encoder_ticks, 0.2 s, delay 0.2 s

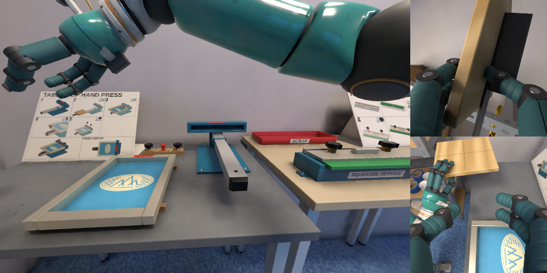R joints 86 17 -47 82 -90 59 -111, 446 240 1086, -6 83 -55, 100 6 -1, 45, tips 0 -32 145, 12 30 146, -12 30 146. L joints 2 31 -23 120 90 97 -101, 341 440 988, 36 85 39, 16 36 -92, 8, tips 0 14 143, 12 -11 147, -12 -11 147. Torso joints 473. Base. Camera 201 -5 1070, 96 -5 -29, -5 -100 0
3025,2240,1514,2979,1023,2718,782,45,0,-32,145,12,30,146,-12,30,146,2074,2395,1792,3409,3069,3147,900,8,0,14,143,12,-11,147,-12,-11,147,473,0,0,2048

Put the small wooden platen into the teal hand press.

3025,2240,1514,2980,1023,2717,782,45,0,-31,145,12,31,146,-12,31,146,2037,2237,1743,3348,2886,3152,920,0,0,-8,134,12,15,131,-12,15,131,473,0,0,2048
